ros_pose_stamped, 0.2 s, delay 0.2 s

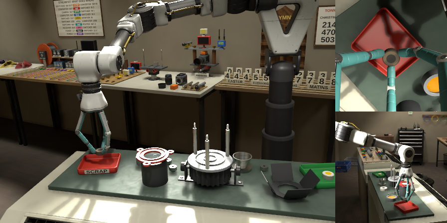R 461 -688 920, 0 1 -100, -37 93 1, 26, tips 0 -20 199, 17 10 199, -16 10 199. Base. Camera 1385 -335 1364, -94 -12 -32, -11 99 -5
pose: {position: {x: 0.4614, y: -0.6884, z: 0.9195}, orientation: {x: -0.188, y: 0.982, z: 0.004, w: 0.000}}
gripper: {position: 0.0263}
thumb: {thumb_x: 0.0000, thumb_y: -0.0197, thumb_z: 0.1985}
index: {index_x: 0.0173, index_y: 0.0100, index_z: 0.1988}
middle: {middle_x: -0.0164, middle_y: 0.0096, middle_z: 0.1990}
base: {forward: 0.0000, left: 0.0000, turn_left: 0.000}

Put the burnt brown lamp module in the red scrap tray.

pose: {position: {x: 0.4605, y: -0.6919, z: 0.9144}, orientation: {x: -0.187, y: 0.982, z: 0.000, w: 0.001}}
gripper: {position: 0.0115}
thumb: {thumb_x: 0.0000, thumb_y: -0.0077, thumb_z: 0.1949}
index: {index_x: 0.0008, index_y: 0.0004, index_z: 0.1930}
middle: {middle_x: -0.0004, middle_y: -0.0004, middle_z: 0.1930}
